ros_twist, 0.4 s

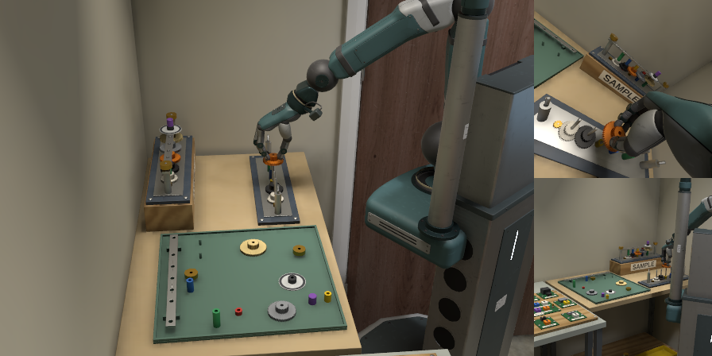R 362 286 906, 0 0 -100, 75 66 0, 15, tips 15 31 124, 23 60 125, 6 62 125. Base. Camera -689 1231 1641, 65 -57 -49, -66 -75 0

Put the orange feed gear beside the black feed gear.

twist: {linear: {x: 0.003, y: -0.001, z: -0.004}, angular: {x: -0.01, y: 0.00, z: 0.00}}
gripper: {position: 0.000}
thumb: {thumb_x: 0.000, thumb_y: 0.000, thumb_z: 0.000}
index: {index_x: 0.000, index_y: 0.000, index_z: 0.000}
middle: {middle_x: 0.000, middle_y: 0.000, middle_z: 0.000}
cmd_vel: {linear: {x: 0.000, y: 0.000}, angular: {z: 0.000}}
